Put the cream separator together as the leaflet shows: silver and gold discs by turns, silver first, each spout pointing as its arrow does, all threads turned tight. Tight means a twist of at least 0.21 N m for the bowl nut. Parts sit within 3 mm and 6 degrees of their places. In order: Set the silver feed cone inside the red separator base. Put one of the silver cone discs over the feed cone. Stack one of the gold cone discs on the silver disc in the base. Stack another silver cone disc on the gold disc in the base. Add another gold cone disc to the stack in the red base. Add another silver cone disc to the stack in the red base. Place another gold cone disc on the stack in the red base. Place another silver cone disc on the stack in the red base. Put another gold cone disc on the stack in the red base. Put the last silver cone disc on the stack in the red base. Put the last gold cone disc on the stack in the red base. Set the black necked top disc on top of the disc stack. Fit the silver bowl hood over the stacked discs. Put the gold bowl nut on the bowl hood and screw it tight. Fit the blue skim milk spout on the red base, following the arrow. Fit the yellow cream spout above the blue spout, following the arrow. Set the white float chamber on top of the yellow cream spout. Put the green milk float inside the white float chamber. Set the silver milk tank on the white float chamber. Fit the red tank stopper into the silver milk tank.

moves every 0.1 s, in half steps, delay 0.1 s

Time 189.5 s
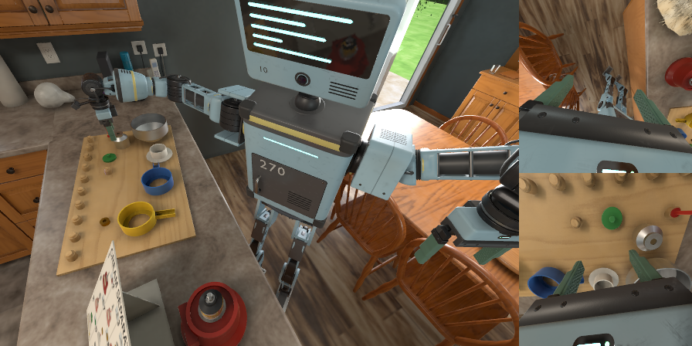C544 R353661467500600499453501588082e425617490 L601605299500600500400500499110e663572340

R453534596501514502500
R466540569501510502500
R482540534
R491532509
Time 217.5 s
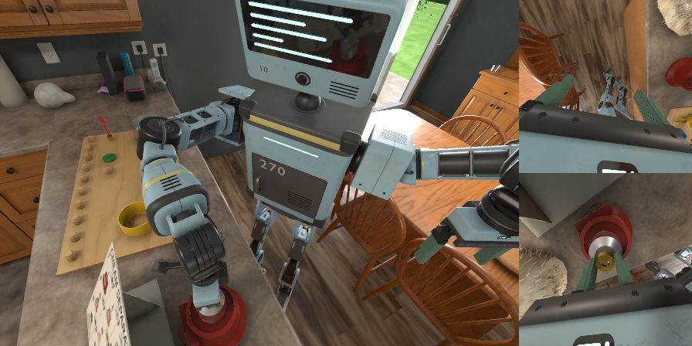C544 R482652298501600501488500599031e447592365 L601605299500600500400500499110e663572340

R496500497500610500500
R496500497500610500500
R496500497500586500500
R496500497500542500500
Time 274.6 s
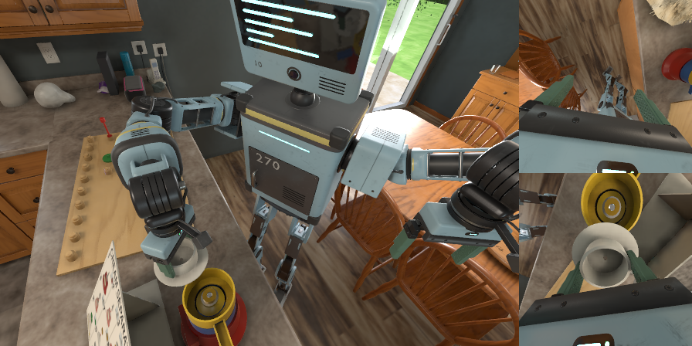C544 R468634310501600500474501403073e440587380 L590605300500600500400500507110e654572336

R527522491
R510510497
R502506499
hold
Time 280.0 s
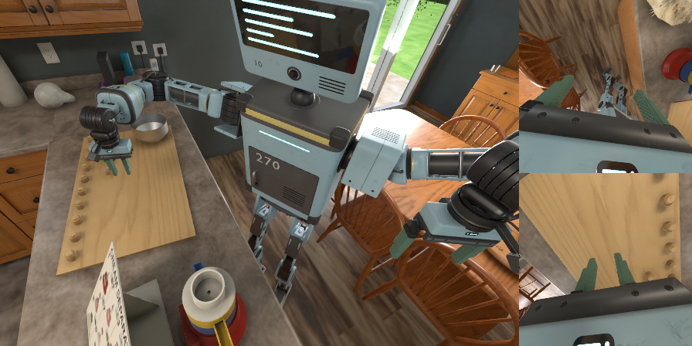C544 R389657403500600500401500483032e409608474 L590605300500600500400500507110e654572336

R413528594500532500500
R413528594501532502500
R412526595501532502500
R412526595501530502500
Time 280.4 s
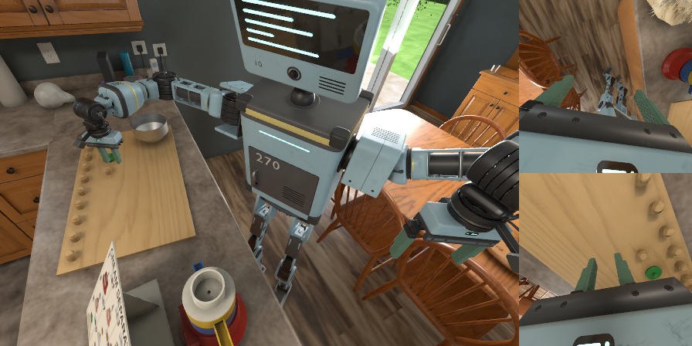C544 R371663424500600500400500508032e414612485 L590605300500600500400500507110e654572336

R412528592500526500500
R411528593500524500500
R412532592501524502500
R415536589501522502500
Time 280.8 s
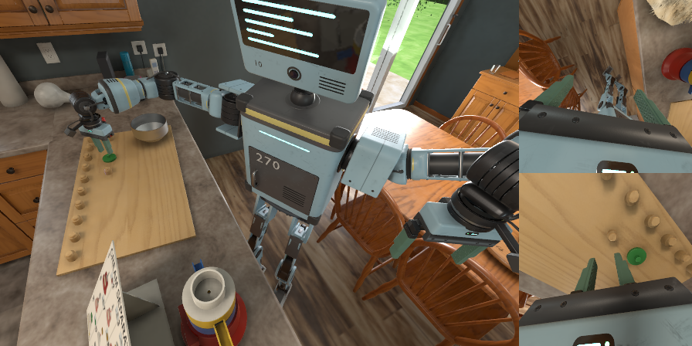C544 R352669445501600500404501528032e415613487 L590605301500600500400500507110e654572336

R424544579501516502500
R437550561499512503500
R460550536e481500463
R482540514501502502500
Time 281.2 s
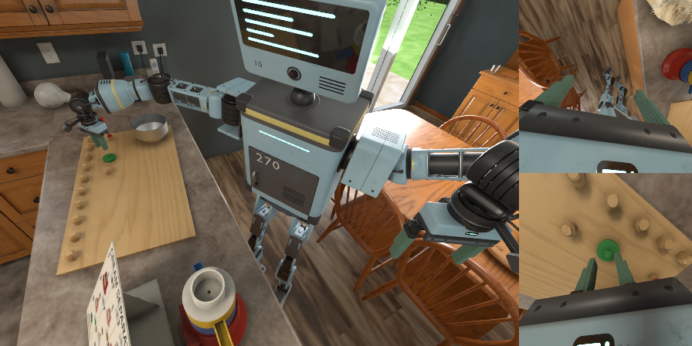C544 R338679462501600500408501540032e412613480 L590605300500600500400500507110e654572336

R494524501
R497514499
hold
hold
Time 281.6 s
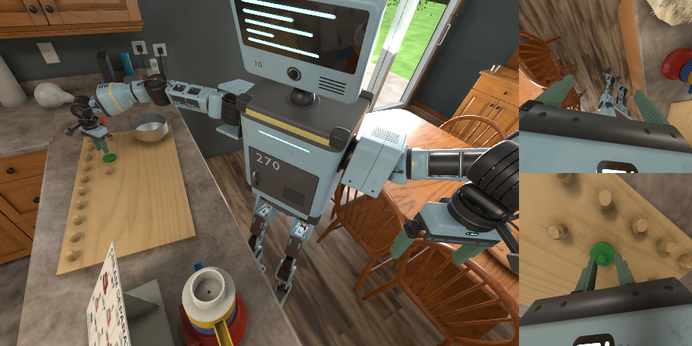C544 R336684463500600500408500540032e410613477 L590605300500600500400500507110e654572336

hold
hold
R509512504
R515524508
R514530509
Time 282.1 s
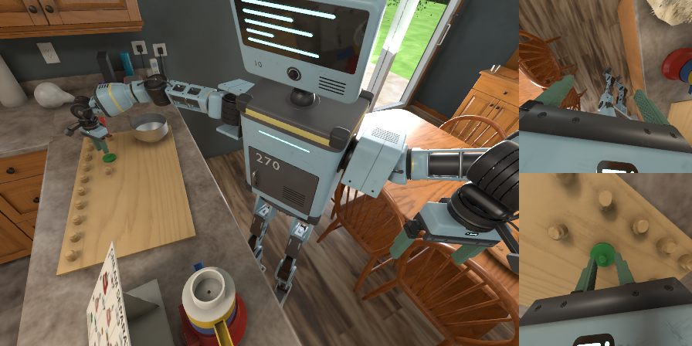C544 R337685463500600500408500540032e410613477 L590605300500600500400500507110e654572336

R509530504
R504528500
R500522500
hold
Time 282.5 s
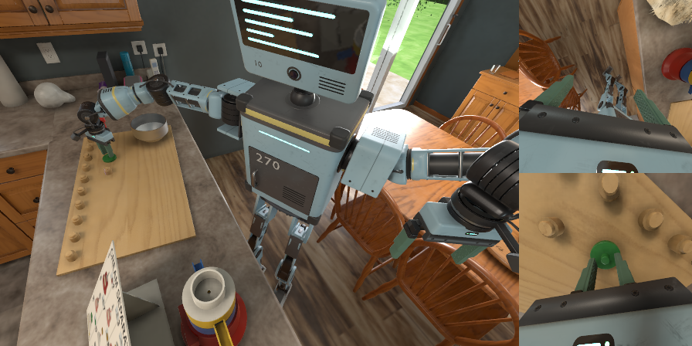C544 R339690464500600500408500540032e411614479 L590605301500600500400500507110e654572336

R500504500
hold
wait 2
R500500500500500500478
hold
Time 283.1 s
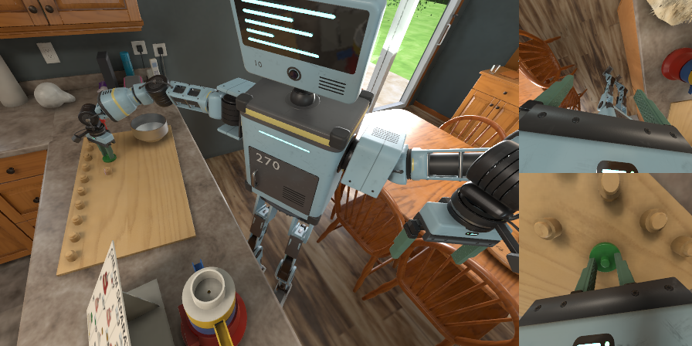C544 R339693464500600500408500540032e411615478 L590605300500600500400500507110e654572336

hold
hold
hold
hold
R500488500500500500495
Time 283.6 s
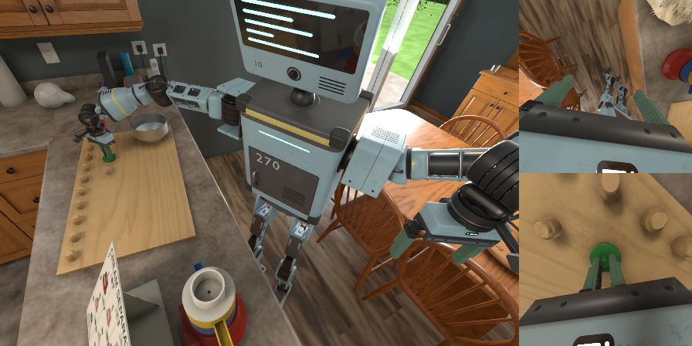C544 R339693464500600500408500540014e411615478 L590605300500600500400500507110e654572336

R502468499
R516452483500496500500
R537442458500492500500
R558438437500488500500
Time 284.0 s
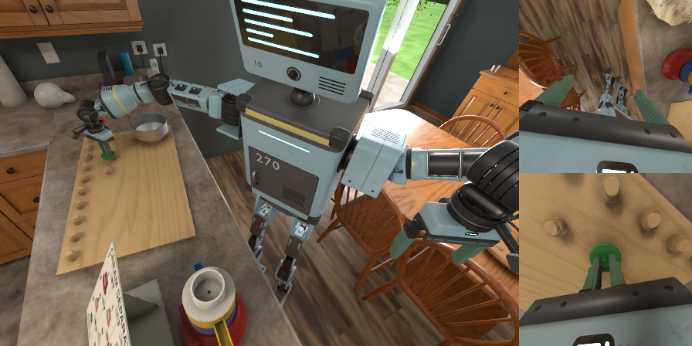C544 R340688463500600500408500539014e412614482 L590605300500600500400500507110e654572336

R572446421500484500500
R581456412499480498500
R585462407501478497500
R586466404501476497500
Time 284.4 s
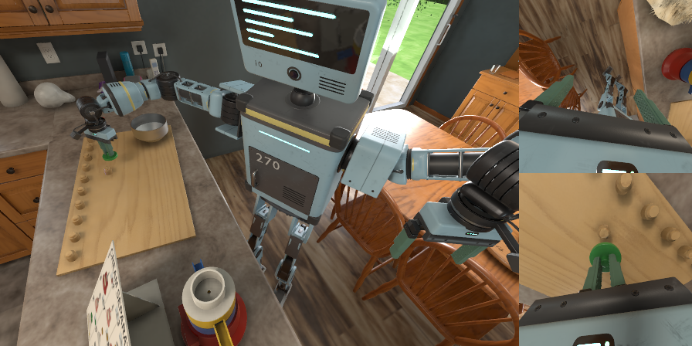C544 R354675446499600500404499528014e417614490 L590605301500600500400500507110e654572336

R587468402499472498500
R588470403499470498500
R588470403501470497500
R588470403501468497500
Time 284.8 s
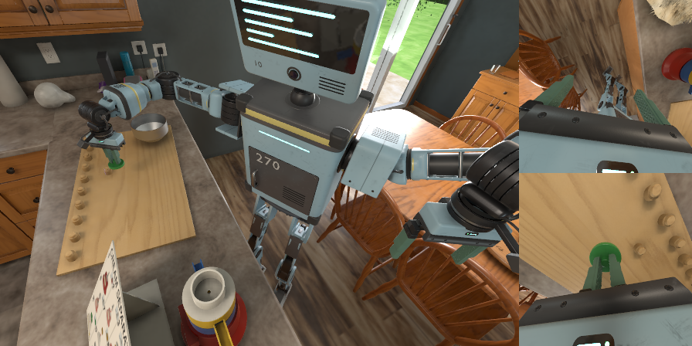C544 R372667425499600500400499508014e416613488 L590605300500600500400500507110e654572336

R588468403499466498500
R586468404499466498500e473476444
R586468404499466498500e474468432
R584466405500466500500e476464422
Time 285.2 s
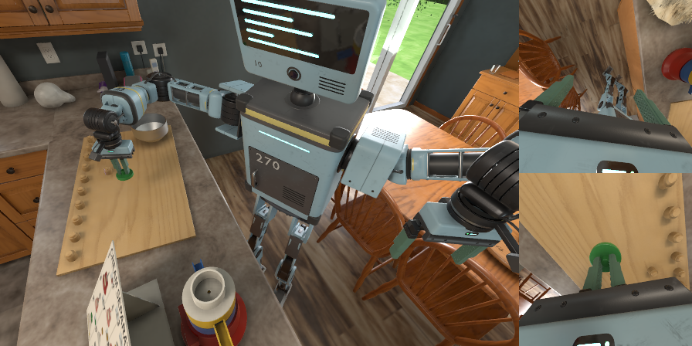C544 R391661404500600500401500483014e410609478 L590605301500600500400500507110e654572336

R587468406502464499500
R587468406499464498500
R587468406499464498500
R585468407500464500500
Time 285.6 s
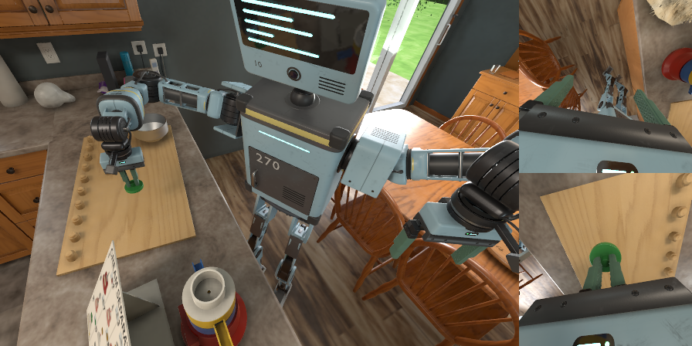C544 R409653383500600500409500458014e406602459 L590605300500600500400500507110e654572336

R584466405500464500500e507460391
R586468404499464498500e516460391
R586466404499466498500e524464389
R585470407500466500500e531472390
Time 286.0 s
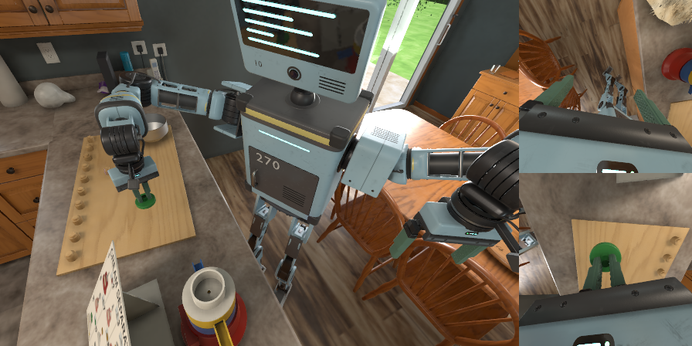C544 R427646362500600500424500435014e406594435 L590605301500600500400500507110e654572336

R585468407498468501500e541474391
R585466407498468501500e550476396
R585468407500468500500e559480396
R585468407500470500500e568482400
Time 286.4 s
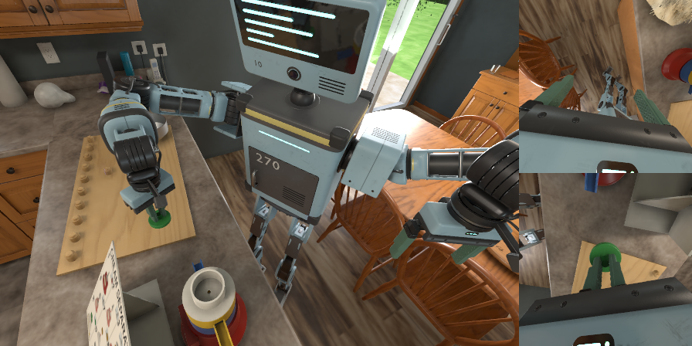C544 R445639341500600500443500418014e415588411 L590605301500600500400500507110e654572336

R585468407497472499500e577484404
R585468407497474499500
R585474407498476501500
R583484408498480501500
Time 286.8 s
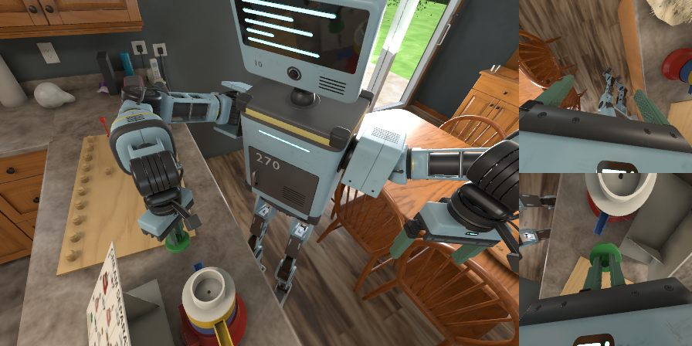C544 R463632320500600500462500408014e431584389 L590605300500600500400500507110e654572336

R580492410498482501500
R564504427498486501500
R542514454498492501500
R517516476498496501500
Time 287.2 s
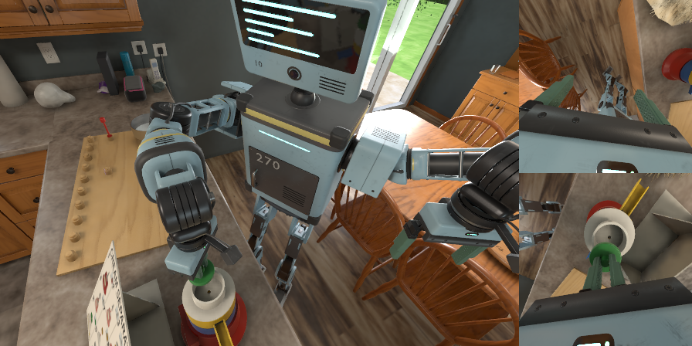C544 R478630303500600500474501403014e454586373 L590605300500600500400500507110e654572336

R503510489
R501504497
hold
hold
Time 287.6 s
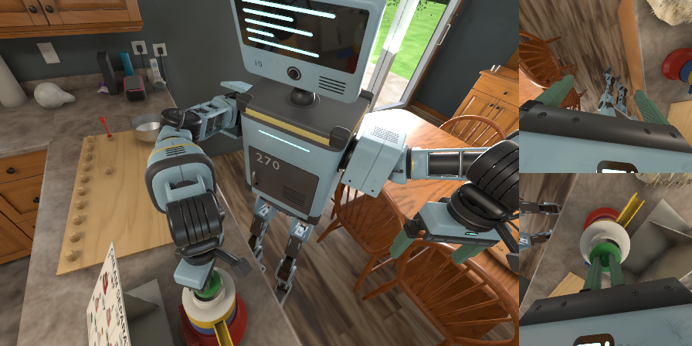C544 R482632298500600500477500403014e459588370 L590605301500600500400500507110e654572336

hold
hold
R499500498
hold
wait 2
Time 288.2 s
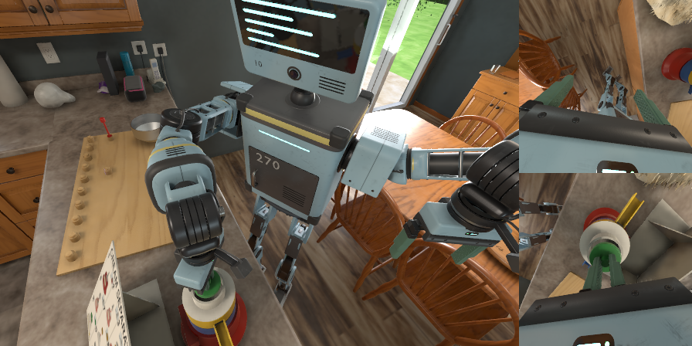C544 R482632298500600500477500403014e459588370 L590605300500600500400500507110e654572336

R500510500
R498522501
R498526501
R500526500
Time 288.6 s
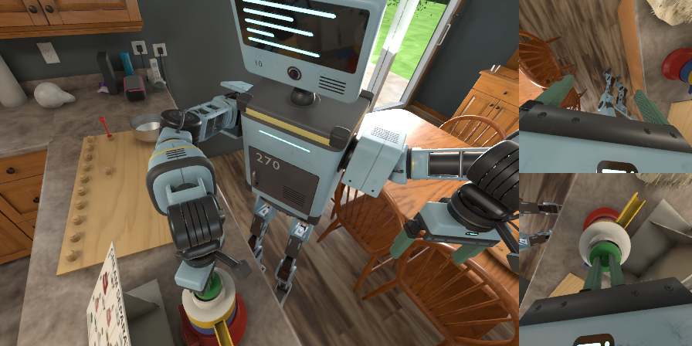C544 R482634298500600500477500403014e458589370 L590605301500600500400500507110e654572336

R500530500
R500532500
R500528500
R500522500
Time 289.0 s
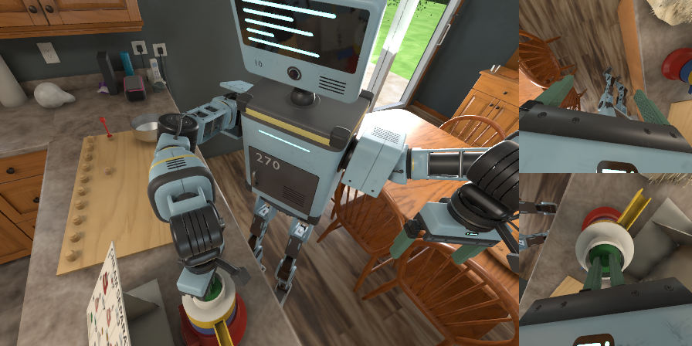C544 R482641298500600500477500403014e457592370 L590605300500600500400500507110e654572336

R500512500
R500504500
hold
hold
R500500500502500499512
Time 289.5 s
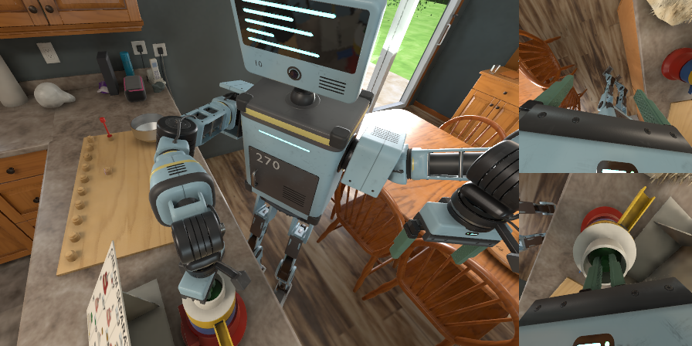C544 R482644298500600500477500403014e456593370 L590605300500600500400500507110e654572336

hold
hold
hold
R500488500
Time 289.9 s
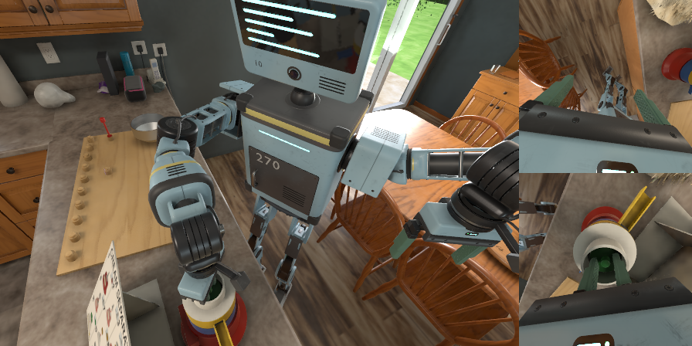C544 R482644298500600501477501403026e456593370 L590605300500600500400500507110e654572336

R500468500
R497450504
R489442510
R467446528500504500500
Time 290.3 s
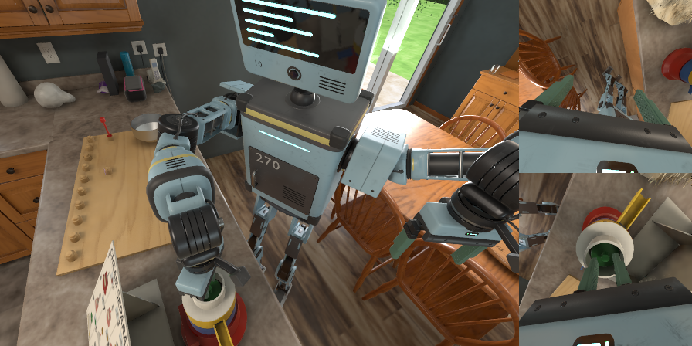C544 R482638298500600500477501403026e457591370 L590605300500600500400500507110e654572336

R438464554500508500500
R416482572500512500500e397476566
R404496585500514500500
R404508590500516500500
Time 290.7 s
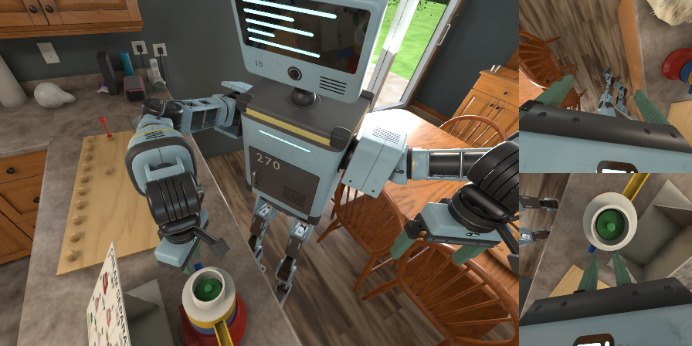C544 R470629308500600500472500404026e443585379 L590605300500600500400500507110e654572336

R406512593502518499500
R409514594502520499500
R410514596502520499500
R410514596500522500500e435510605
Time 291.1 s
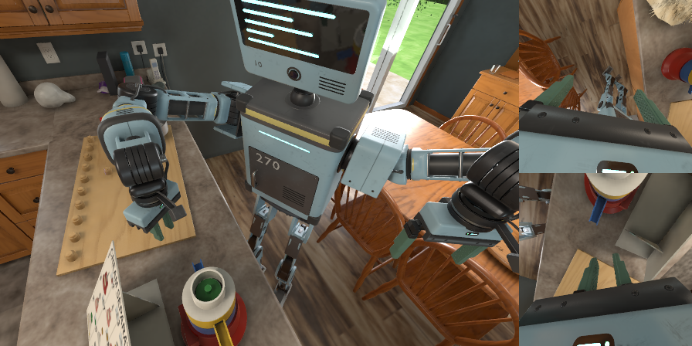C544 R450632329500600500459500409026e422585400 L590605300500600500400500507110e654572336

R411516598500522500500e446512609
R414516600502524499496e454518611
R415514602502526499500
R417516601502526499500
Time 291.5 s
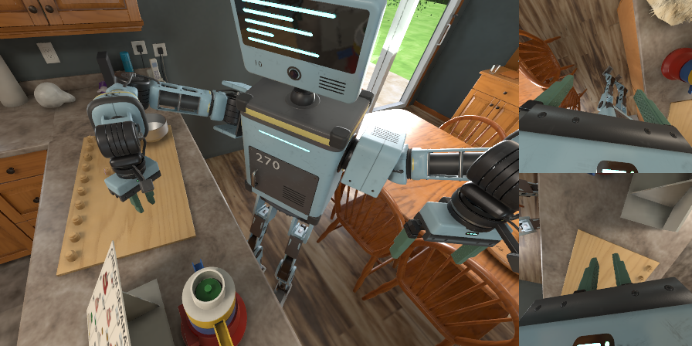C544 R431635351500600499444499417022e410588424 L590605301500600500400500507110e654572336

R418512603500526500500
R421514605501526502500
R425514608503526501500
R427514607502526499500
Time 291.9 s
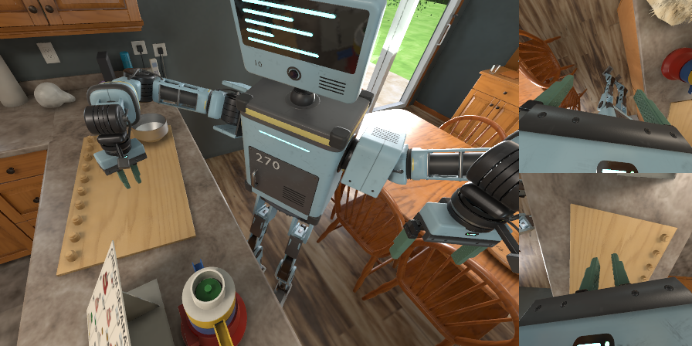C544 R414638374500600499429499430022e406596449 L590605300500600500400500507110e654572336

R428514609500528500500
R429516611500528500500
R431514612502528499500
R432514613503528501500
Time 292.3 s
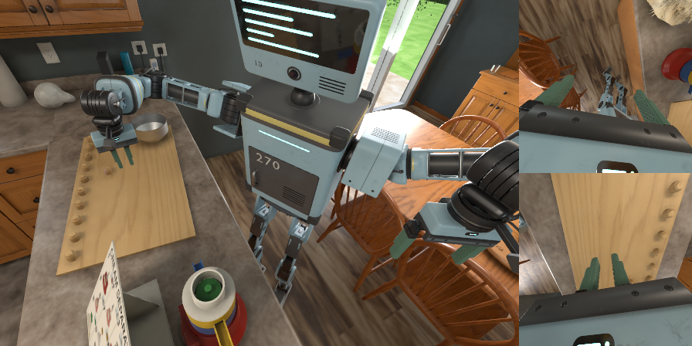C544 R399641398500600499416500446022e409604472 L590605300500600500400500507110e654572336

R435514614501526502500
R438514615500526500500
R440514616500526500500e536538562
R441516618501526502500e537538555
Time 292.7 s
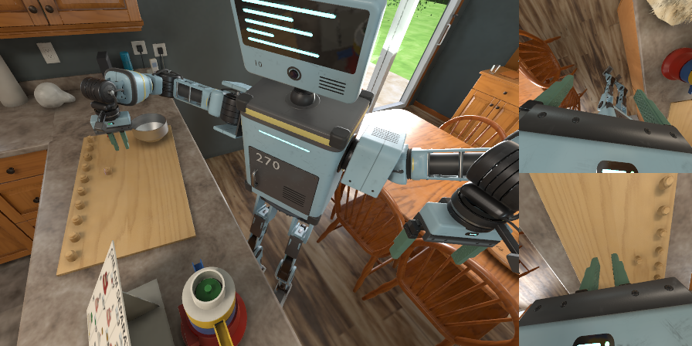C544 R386644423500600499407500464022e417612489 L590605300500600500400500507110e654572336

R445516616500526500500e539526550
R448512617500524500500e537500546
R449520620502524499500e539484545
R449516620501522502500e536472540
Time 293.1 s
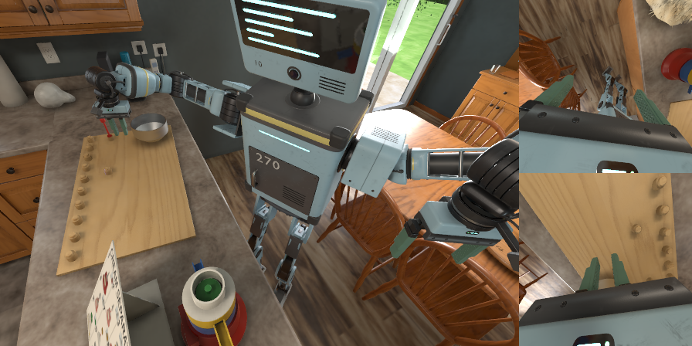C544 R374648450501600499401501483022e425617501 L590605301500600500400500507110e654572336

R451514619501520502500e529476530
R454514620501520502500
R455514622501520502500
R458518625501518502500
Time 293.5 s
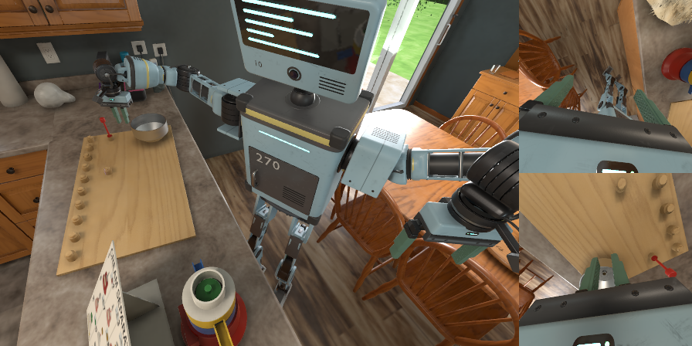C544 R364651476500600500400500499022e432613507 L590605301500600500400500507110e654572336

R462522623501516502500e500504500
R466530614500512500500
R470540599500510500500
R477544570503506501500
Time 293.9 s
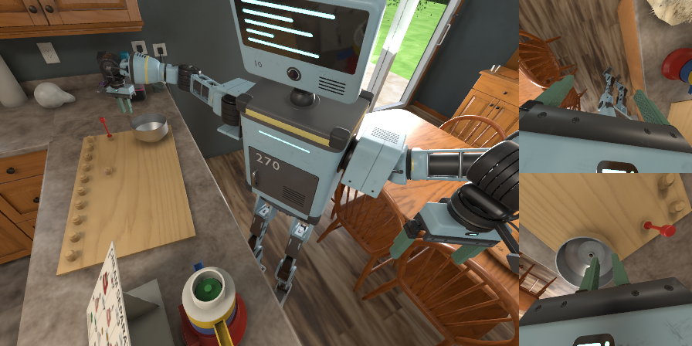C544 R357655503501600499401501511022e432613507 L590605300500600500400500507110e654572336

R488542533
R494532505501500502500
R497518499
hold
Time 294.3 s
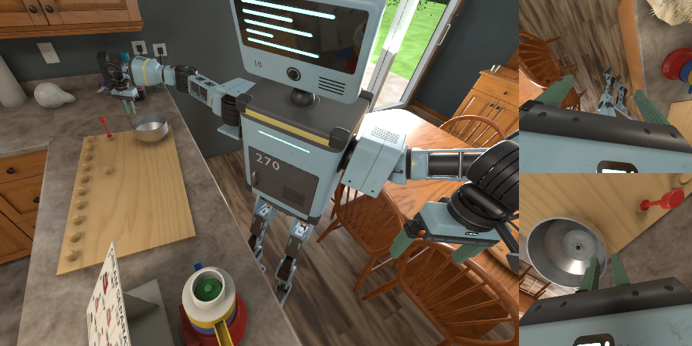C544 R354664513500600500401500514022e430613506 L590605300500600500400500507110e654572336

hold
hold
hold
R500514500
R501530502
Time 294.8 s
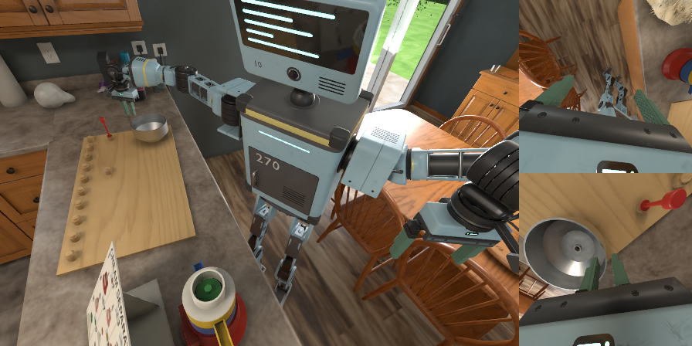C544 R354665513500600500401500514022e430613506 L590605300500600500400500507110e654572336

R501544502
R501550502e503516501
R501542502e500516500
R500532500
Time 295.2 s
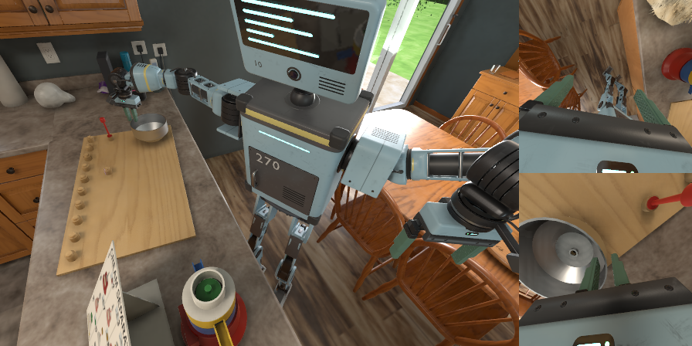C544 R355675513500600500401500514022e431615506 L590605301500600500400500507110e654572336

R499524498
R499518498
R500510500
hold
